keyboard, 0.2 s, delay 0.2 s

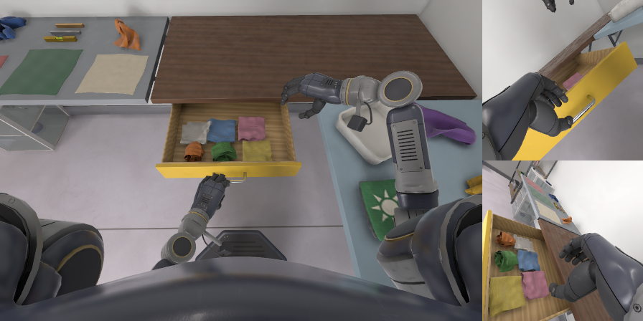R 149 431 387, -33 92 21, -78 -39 49, 50, tips 15 14 124, 21 79 125, 4 80 125, -13 80 122, -28 82 109. L -57 616 203, 20 86 47, -30 51 -81, 26, tips 15 -27 124, 21 -67 126, 4 -67 125, -12 -68 122, -27 -70 109. Base. Head 0 63. Camera 1413, 0 89 45, 100 0 0

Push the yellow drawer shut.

R> x1 L> d4 f10 i5 q4 l1
